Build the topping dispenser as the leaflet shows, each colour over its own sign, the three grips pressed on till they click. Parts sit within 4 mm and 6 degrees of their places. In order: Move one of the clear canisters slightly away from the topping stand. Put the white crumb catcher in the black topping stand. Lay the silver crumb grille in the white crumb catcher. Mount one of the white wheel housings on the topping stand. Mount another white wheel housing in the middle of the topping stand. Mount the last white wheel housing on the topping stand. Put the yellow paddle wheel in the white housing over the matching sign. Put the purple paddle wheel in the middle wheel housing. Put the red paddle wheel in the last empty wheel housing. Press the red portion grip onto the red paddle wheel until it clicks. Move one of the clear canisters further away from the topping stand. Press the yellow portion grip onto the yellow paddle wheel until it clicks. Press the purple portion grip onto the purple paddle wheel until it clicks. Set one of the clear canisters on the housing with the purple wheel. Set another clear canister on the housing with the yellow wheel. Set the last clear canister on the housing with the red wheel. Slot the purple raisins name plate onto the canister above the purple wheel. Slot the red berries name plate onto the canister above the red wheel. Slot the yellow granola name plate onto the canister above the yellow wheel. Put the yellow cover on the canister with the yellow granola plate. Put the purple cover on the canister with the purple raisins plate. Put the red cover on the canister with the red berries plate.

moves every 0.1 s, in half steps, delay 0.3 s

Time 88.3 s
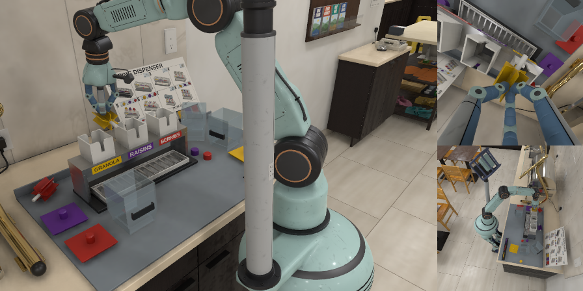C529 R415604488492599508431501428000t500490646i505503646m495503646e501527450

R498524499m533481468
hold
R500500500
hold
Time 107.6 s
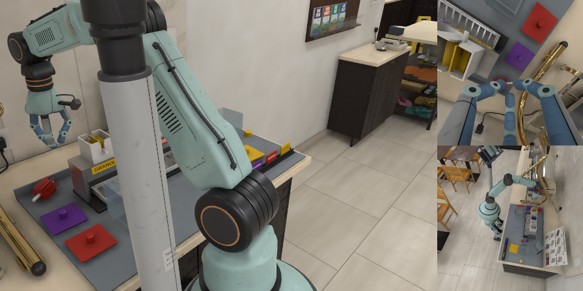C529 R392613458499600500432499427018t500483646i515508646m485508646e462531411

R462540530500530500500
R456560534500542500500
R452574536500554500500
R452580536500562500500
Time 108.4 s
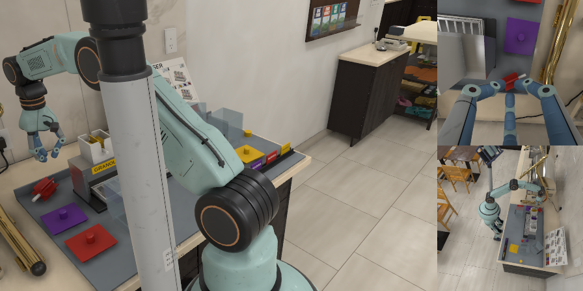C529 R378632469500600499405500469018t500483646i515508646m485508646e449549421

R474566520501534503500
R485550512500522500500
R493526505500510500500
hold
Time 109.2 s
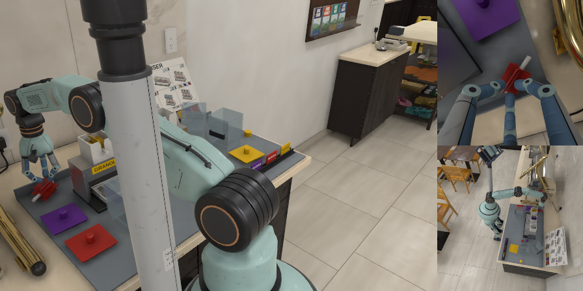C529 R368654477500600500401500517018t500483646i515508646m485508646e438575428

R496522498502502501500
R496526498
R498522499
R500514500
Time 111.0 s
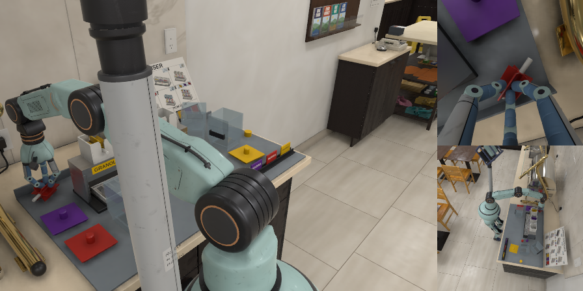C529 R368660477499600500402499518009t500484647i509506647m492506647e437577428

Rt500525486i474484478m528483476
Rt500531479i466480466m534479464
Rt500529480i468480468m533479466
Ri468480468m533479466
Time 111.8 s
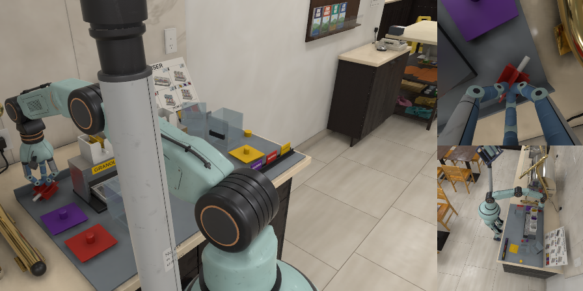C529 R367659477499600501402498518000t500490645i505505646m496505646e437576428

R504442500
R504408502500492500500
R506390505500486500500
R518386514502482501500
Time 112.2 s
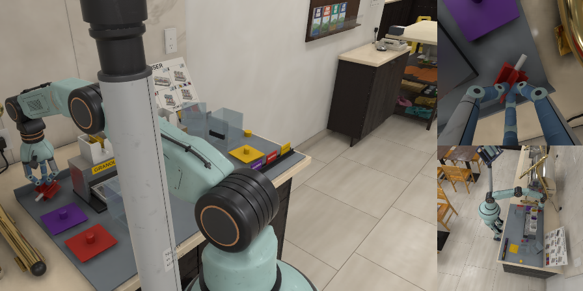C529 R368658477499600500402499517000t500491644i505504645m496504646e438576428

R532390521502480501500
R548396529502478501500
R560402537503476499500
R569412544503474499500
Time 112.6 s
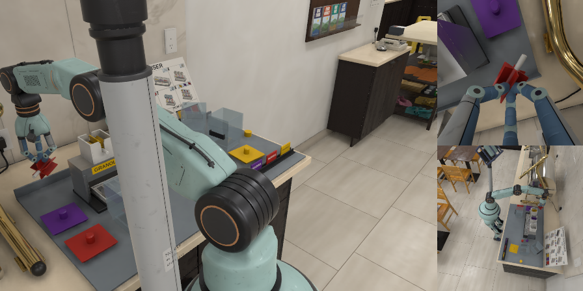C529 R370636478498600501400498508000t500491644i505504645m496504646e441567427

R575424547502474501500
R582430551502472501500
R585438554504472500500
R590446557504472500500
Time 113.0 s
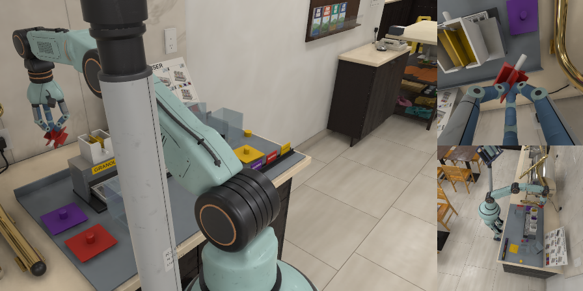C529 R382614486497600503401498490000t500491644i505504645m496504646e450555428

R592452558504470500500
R595458560504470500500
R597466561503472499500
R597476561504474497500
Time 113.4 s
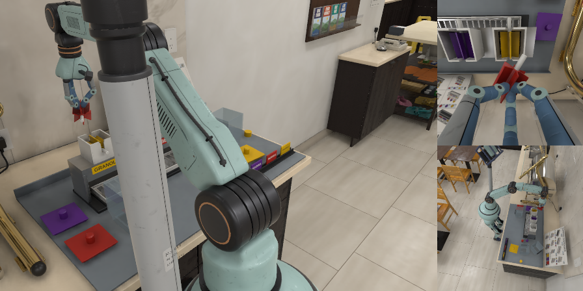C529 R401601498496600505405497469000t500491644i505504645m496504646e461545431

R600482564505474498500
R600492564504474500500
R598504563504476500500
R595520560504478500500
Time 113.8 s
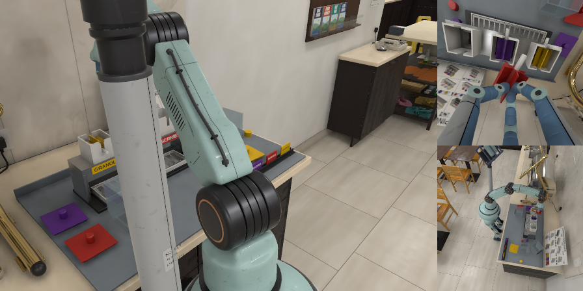C529 R422593511494600506414498450000t500491644i505504645m496504646e472541435

R584538552503482499500
R561558538503486499500
R537570524503488499500
R518566509503492499500
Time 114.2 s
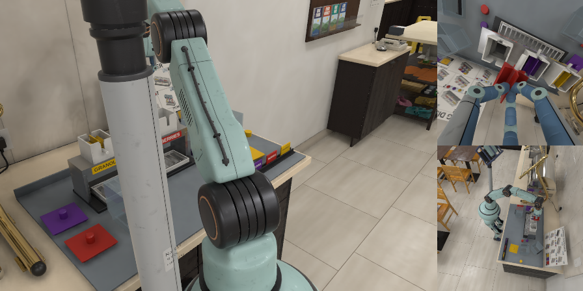C529 R443594524492599508424499435000t500491644i505504645m496504646e482541440

R504554502
R498532499
hold
R500500500
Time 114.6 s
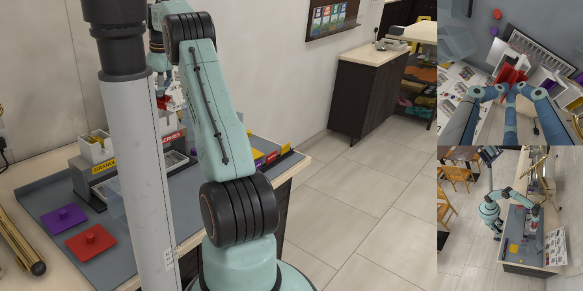C529 R453607530492599509431501428000t500491644i505504645m496504646e486542443

R501500498
hold
hold
hold
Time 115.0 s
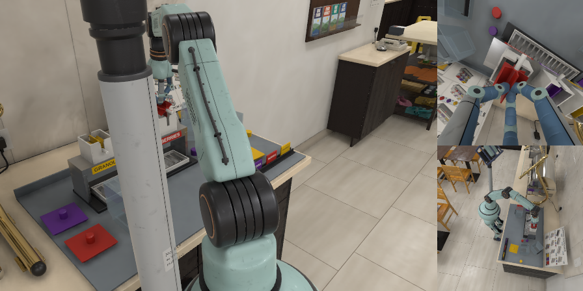C529 R453611530492599509431501428000t500491644i505504645m496504646e485542443

hold
R497498501499502502500
R496502500
R498508499
R500510500
R501510498
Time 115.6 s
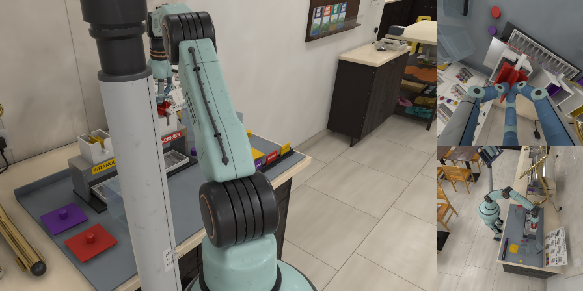C529 R452611530491599509430500428000t500491644i505504645m496504646e485542443

R505508496498500499500
R505506496
R503508499497500496500
R499510502496500495500
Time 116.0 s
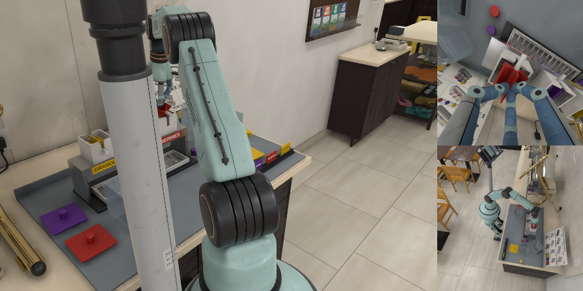C529 R452613530491599509430500429000t500491644i505504645m496504646e485542443

R497512501496500495500
R497510501497500496500
R500510500
R500512500498500499500
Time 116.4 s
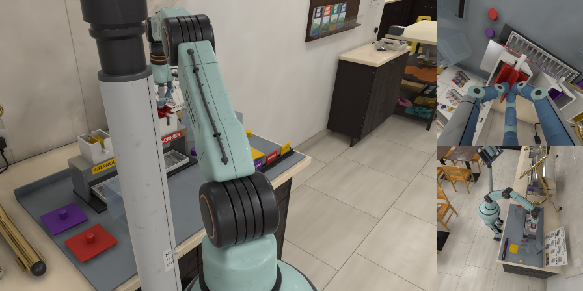C529 R453615530494600506430500429000t500491644i505504645m496504646e485544444

R499512502498500499500
R499512502
R500510500499500497500
R500510500497500496500
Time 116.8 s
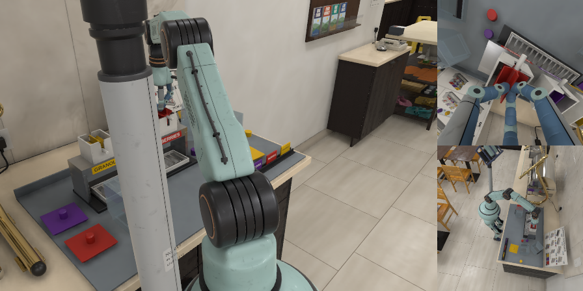C529 R453618530495600504430500429000t500491644i505504645m496504646e484546445

R496510503
R495512504497500496500
R496510503496500495500
R497510501
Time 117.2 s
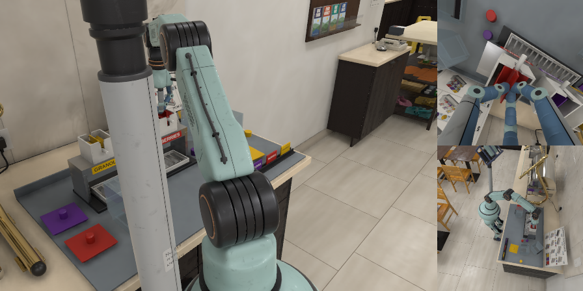C529 R452621530497600503430500429000t500491644i505504645m496504646e483548447

R499512502498500499500
R500512500
R500512500
R497510501499500497500
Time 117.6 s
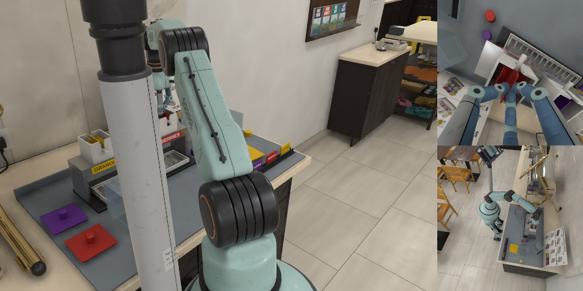C529 R452623530499600501430500429000t500491644i505504645m496504646e482551449

hold
R500502500500500500500
hold
hold
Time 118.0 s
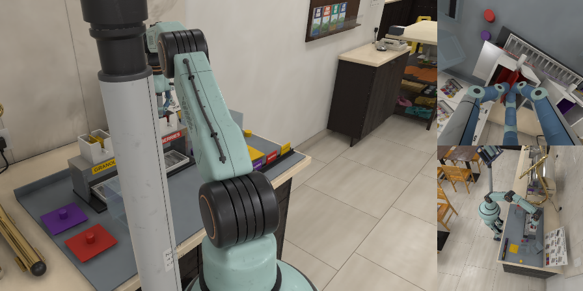C529 R452625530501600500430500429000t500491644i505504645m496504646e481552450

Rt500517490i476486480m525485479
R499498502t500505497i492495495m508495495
R499496502t500499500i501500500m499501500
R500496500t500497500i503501500m497501500
R500494500t500495500i505503500m495503500
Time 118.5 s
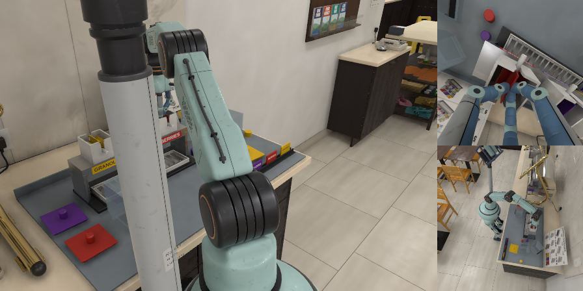C529 R452625530500600500430500429000t500491644i505504645m496504646e481552450

R500490500t500492501i507503500m492503500
R500474500t500492501
R500462500t500498502i504502501
R500472500m497501500
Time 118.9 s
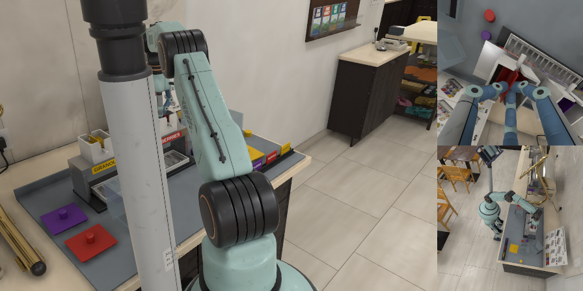C529 R452624531500600500430500429006t500487645i508505646m493506646e481553450

R500490500i501501500
hold
hold
R502470501500512500500t500488500i511506500m490506500
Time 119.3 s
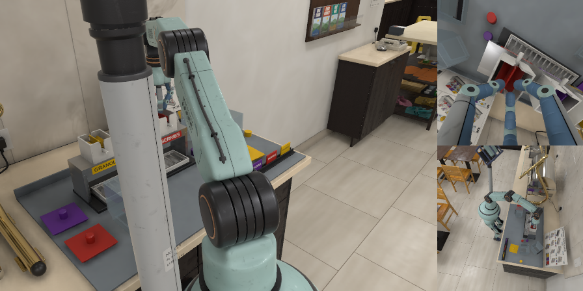C529 R452618531500600500430500429018t500482646i514508647m486508647e482552449

R504440500500522500500t500483500i515509500m485509500
R517440502500526500500m486508500
R533464506500528500500
R551500510500536500500
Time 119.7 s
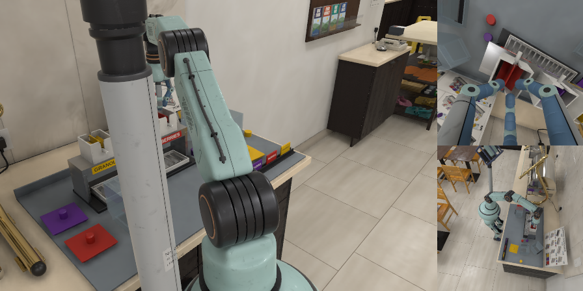C529 R452613531500600500426500433028t500477647i519511646m481511647e482552449

R564536510500546500500
R571568509499560502500
R571584509499572502500
R569592510500576500500
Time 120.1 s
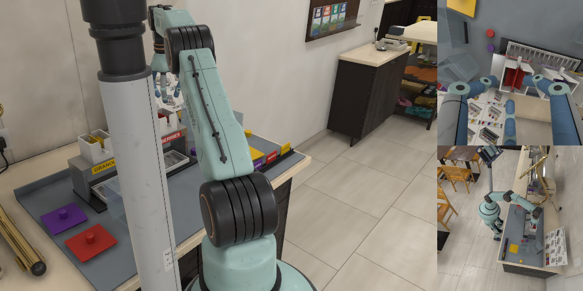C529 R462611532500600500409500458053t500466647i529517646m470517647e487549449

R564596510501576498500
R563602509500578500500
R561604509500576500500
R556604508500566500500
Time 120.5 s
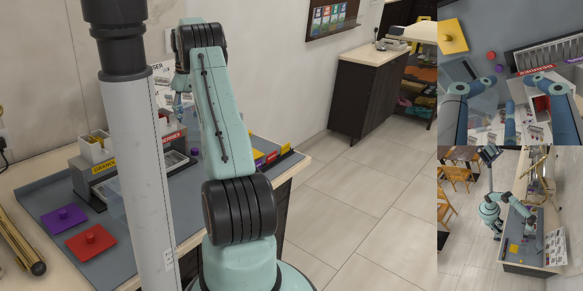C529 R476628534499600500400499505053t500466647i529517646m470518647e492549450

R550600508500556500500
R536582505500540500500
R523562503501526498500
R511532501501512498500
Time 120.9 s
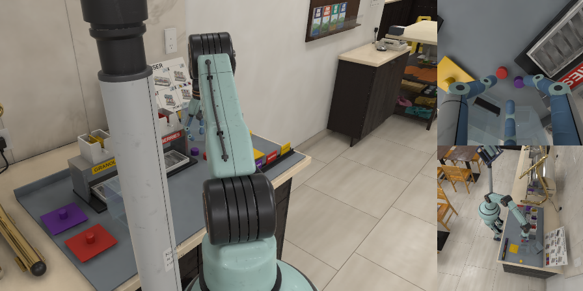C529 R488651536499600500417499555053t500466647i529517646m470518647e497555456

R502510501
hold
R500500500500500500500
hold
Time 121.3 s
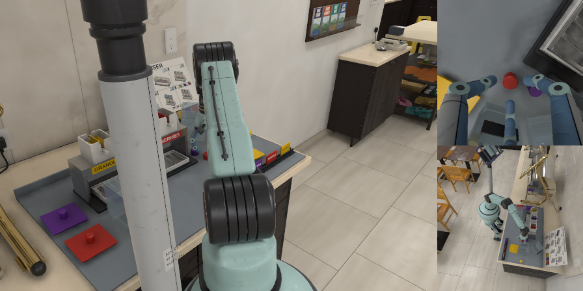C529 R493662537500600500427500569053t500466647i529517646m470518647e499561460

hold
R498512499t500505500i496497500m504497500
R499526502502500501500
R499532502t500505500m504497500
R500526500t500505500i496498500m504498500
R500516500t500505500i496498500m504498500
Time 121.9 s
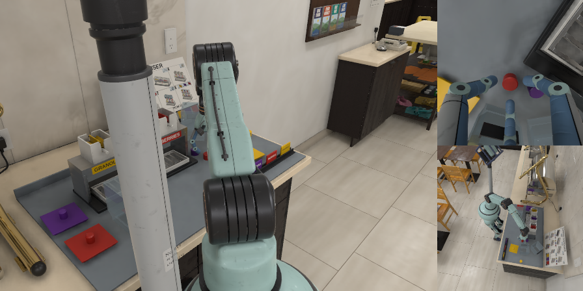C529 R493663537500600500427500569049t500468647i528516646m471516647e499561460

Rt500505500i496498500m504498500
R500500500t500505500i496498500m504498500
Rt500505500i496498500m504498500
Rt500505500i496498500m504498500
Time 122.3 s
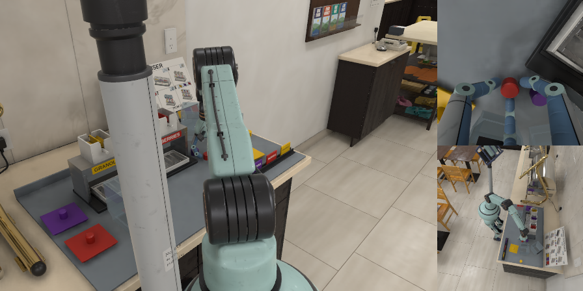C529 R493668537499600500427499569038t500474647i523514646m476514647e499564461

Rt500505500i496498500m504498500
Rt500505498i494496498m506496498
Rt500516491i480488488m520488488
Rt500526484i468481476m532481476
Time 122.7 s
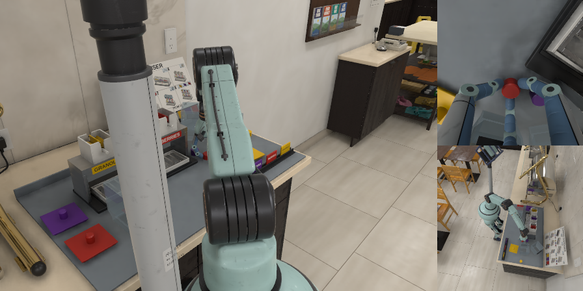C529 R493668537499600501427499569029t500480647i520512647m480512647e499564461

Rt500529482i465479472m535480473
Rt500528483i466479473
Rm534482475
R500496500
R497474496507504495500
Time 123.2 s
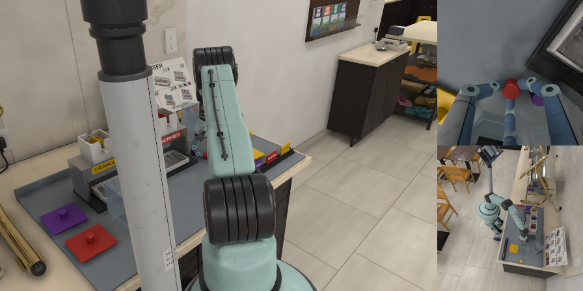C529 R493668537499600501427499569025t500482646i518511646m482510645e499564461

R494450490518508491500
R483440476539516490500
R475442465556520495500
R472446459563520514500
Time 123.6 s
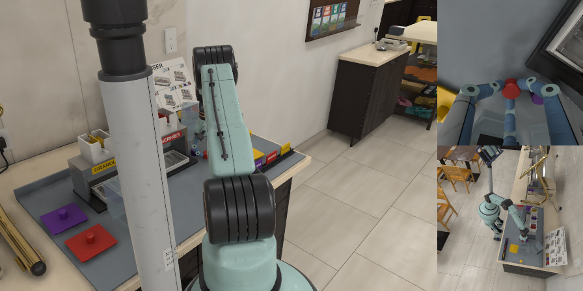C529 R493666537501600502428499570025t500482646i519511646m482510645e499562460

R472452459564518533500
R475460460560514544500
R474464462555512551500
R476468468547512558500
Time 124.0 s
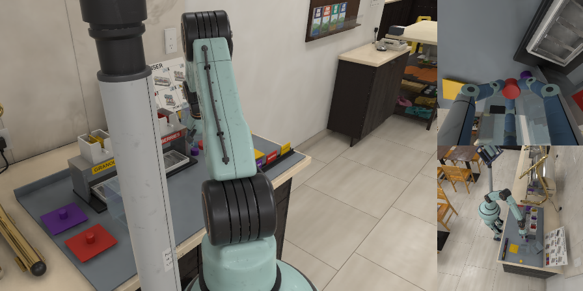C529 R488653532504592538438472573024t500482646i519511646m482510645e495539443

R477470470538506566500
R478472473527500574500
R479474476516494578500
R480476478508490576500
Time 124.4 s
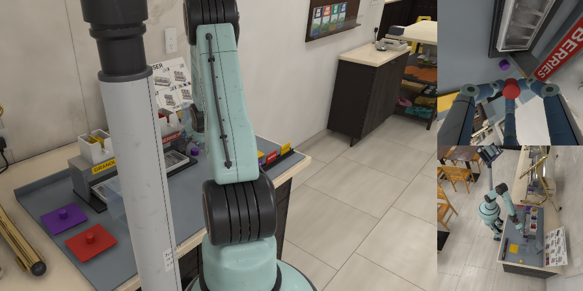C529 R482644525481566573465426557024t500482646i519511646m482510645e498530433

R479478480506486577500
R475480483501482572500
R475482487499478567500
R473488495500478554500
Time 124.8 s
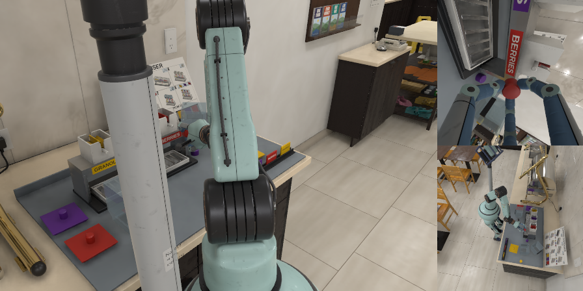C529 R476637519451535580510411545024t500482646i519511646m482510645e504534439

R478496504501480538500
R487500504501488521500
hold
hold
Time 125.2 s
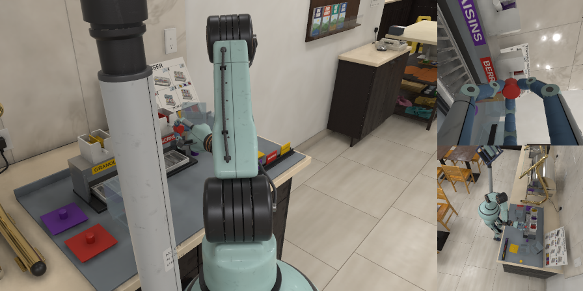C529 R470632516430506571544425549024t500482646i519511646m482510645e508545450

hold
Rm533483476
hold
hold
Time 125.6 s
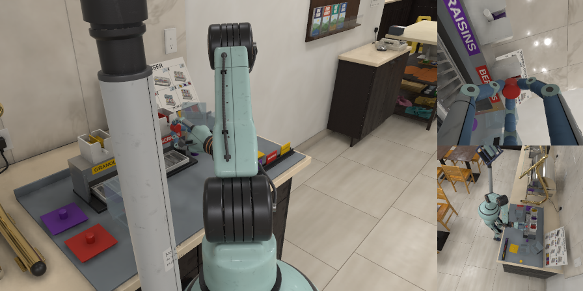C529 R468632516426499567548429552024t500482646i519511646m482510645e509549453

R499502502
R497504505
R494506508502500501500
R493504510
R492502507
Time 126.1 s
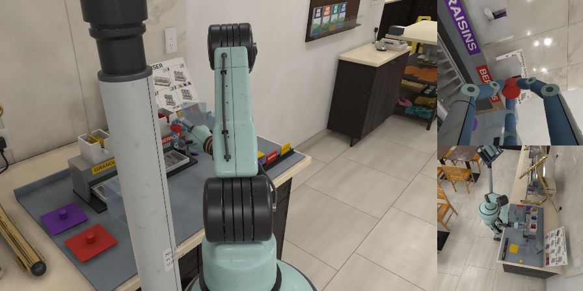C529 R468632517426499567548429552024t500482646i519511646m482510645e509549453

R492502507
R492500507
R492500507
R492500507
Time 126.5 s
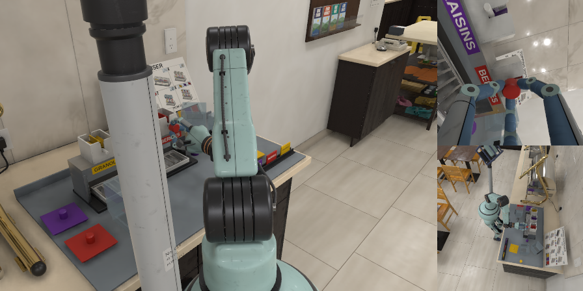C529 R467633518426498567548429551024t500482646i519511646m482511645e507551454

R491500509
R492500507
R495500504
hold
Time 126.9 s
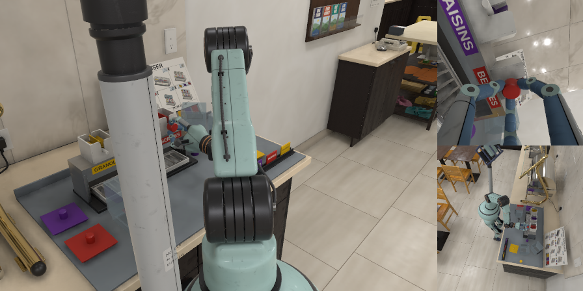C529 R465633520426498567548429551024t500482646i519511646m482511645e506551454

hold
R505500496
R513500488
R510500489
hold
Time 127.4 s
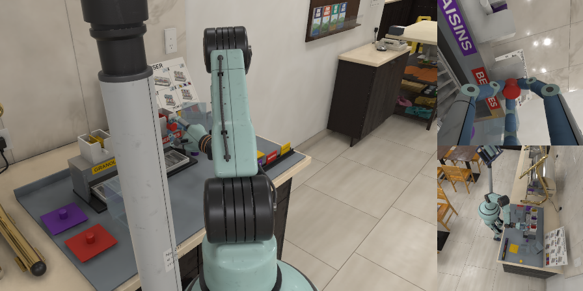C529 R464633520426498567548429551024t500482645i519511646m482511645e506551454

Rt501526484i465479472
R504500497
hold
hold
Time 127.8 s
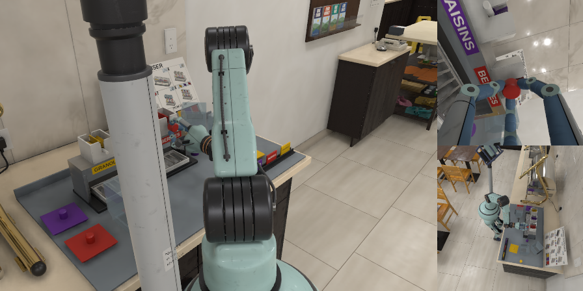C529 R466633519426498567548429551024t500482645i519511646m482511645e507551454

hold
R500500500489500508500
R499498502479500519500
R497498501469500529500
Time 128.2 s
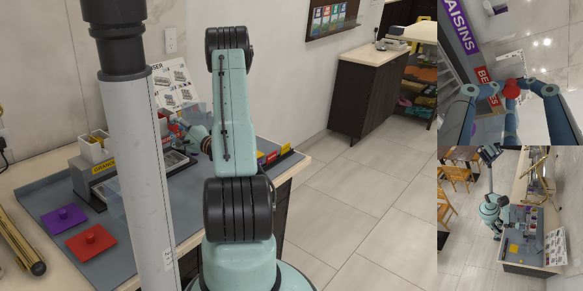C529 R466633519426498567548429551024t500482645i519511646m482511645e507551454

R496500503461500536500
R496500503463500533500
R497498501470500528500
R500498500483500516500
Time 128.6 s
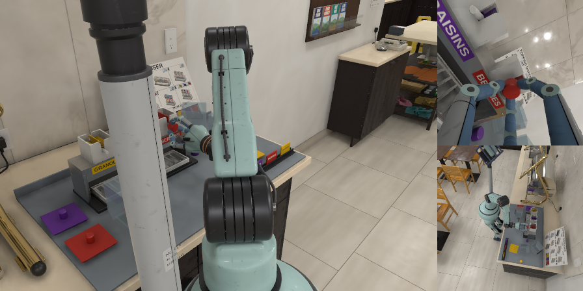C529 R466633519426498568556443560024t500482645i519511646m482511645e507551454

R500500500
hold
hold
Rt501524486i467481475m531484479
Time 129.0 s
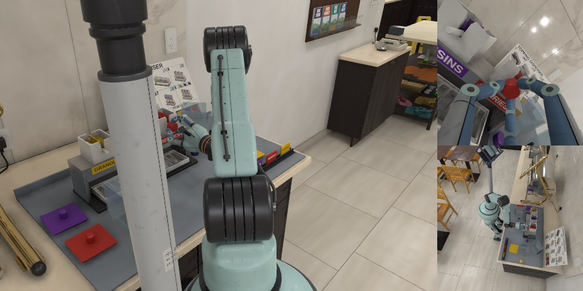C529 R465633520427498568565470569024t500482645i519511646m482511645e506551454

R501498498t500511495i484491492m515492493
Rt500499500i500500501m500500501
R504500497t500497500i502501500m498501500
R505500496t500496500i503502500m496502500
R508498493t500493500i505503499m495503499
R517494484t500492501i505503500m494504500
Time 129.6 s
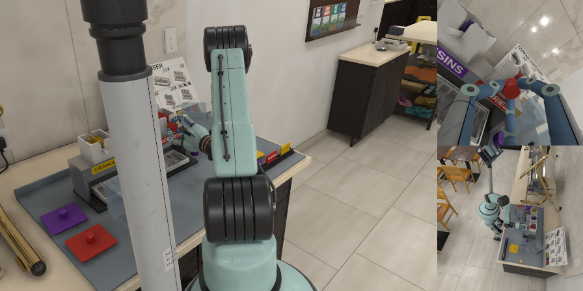C529 R465633519427498568565470569026t500481646i520512646m482511646e506551454

R525492472t500495500i503501500m497502500
R516500463t500498501m498501501
R495508457
R471492447
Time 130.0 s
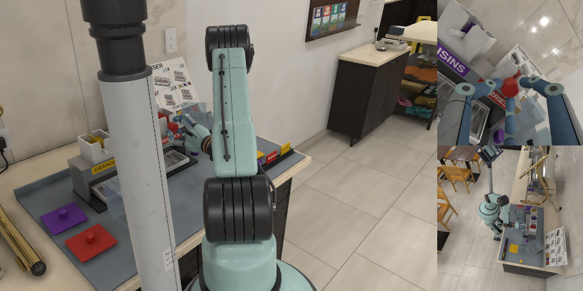C529 R467632517427498568565470569039t500474646i524514646m477514646e508550454

R454466436
R454454436
R462456447
R477474470
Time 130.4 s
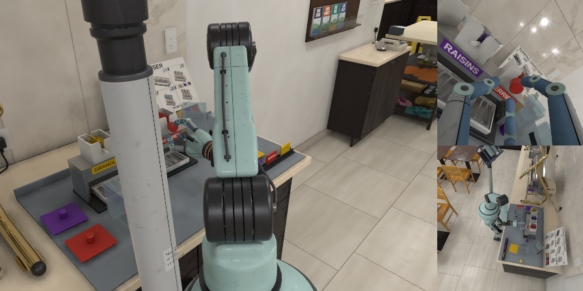C529 R465631506427498568565470569042t500472647i526514646m475515647e505545450

R493492492
hold
hold
hold
